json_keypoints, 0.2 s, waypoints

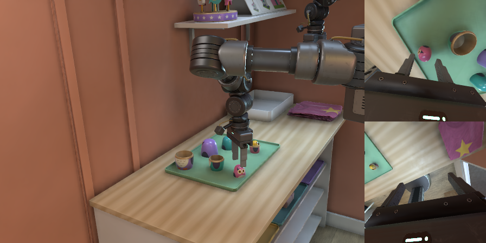R 474 -274 323, 0 0 -100, 0 -100 0, 110. L 435 279 64, 0 0 -100, 90 -43 0, 53. Camera -301 1193 633, 70 -63 -34, -68 -73 -5
{"right": {"points": [473.9, -274.5, 442.9, 473.8, -209.4, 322.9, 473.8, -339.4, 322.9]}, "left": {"points": [434.2, 279.4, 184.4, 467.5, 263.7, 64.5, 401.7, 294.9, 64.2]}}

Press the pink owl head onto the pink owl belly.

{"right": {"points": [473.9, -274.6, 442.9, 473.8, -209.6, 322.9, 473.9, -339.6, 322.8]}, "left": {"points": [434.5, 279.2, 183.8, 467.8, 263.7, 64.0, 401.9, 294.8, 63.7]}}
